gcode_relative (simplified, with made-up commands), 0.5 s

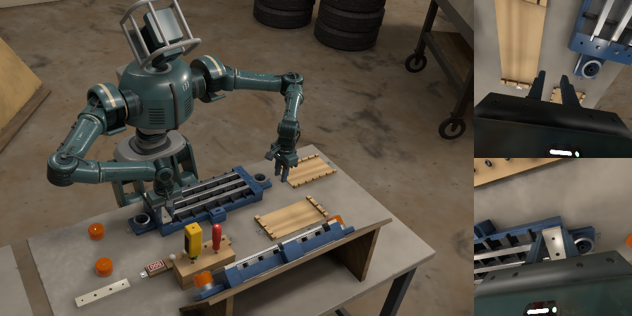R 364 -174 77, 2 1 -100, -10 -99 -2, 33. L 460 262 132, 0 0 -100, -99 10 0, 30. Base. Camera 1432 -777 1296, -60 51 -61, 60 80 7

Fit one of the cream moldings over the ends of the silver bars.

T1 G91 G1 X0.2 Y0.2 Z-10.9 A0.0 B0.0 C0.0 S0.1
